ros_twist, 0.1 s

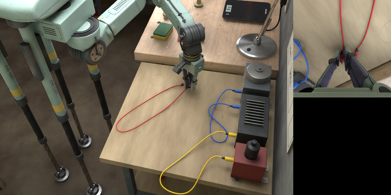R 616 100 41, 0 0 -100, -89 45 0, 11. Base. Camera 910 -767 968, -34 59 -74, 90 43 -8

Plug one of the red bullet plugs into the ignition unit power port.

twist: {linear: {x: 0.153, y: -0.114, z: 0.123}, angular: {x: 0.00, y: -0.02, z: -0.78}}
gripper: {position: 0.000}
cmd_vel: {linear: {x: 0.000, y: 0.000}, angular: {z: 0.00}}
